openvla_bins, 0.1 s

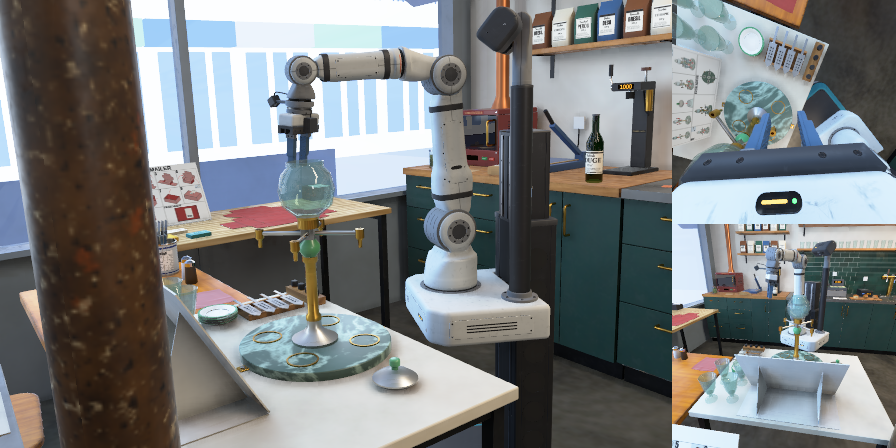R -97 -156 1512, -5 96 26, 54 -19 82, 38. Base. Camera 557, -5 -98 -20

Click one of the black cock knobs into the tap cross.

126 139 145 127 106 124 88 128 128 128
